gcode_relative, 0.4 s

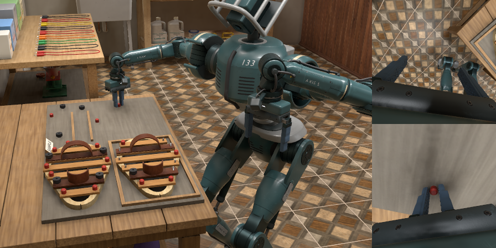R 153 -663 29, 0 -1 -100, 100 -1 0, 21. L 380 342 274, 0 0 -100, 0 -100 0, 110. Base. Camera 1371 1055 855, -63 -66 -41, -72 69 0

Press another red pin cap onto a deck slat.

T1 G91 G1 X0.2 Y0.0 Z3.8 A0.0 B0.0 C0.0 S0.0
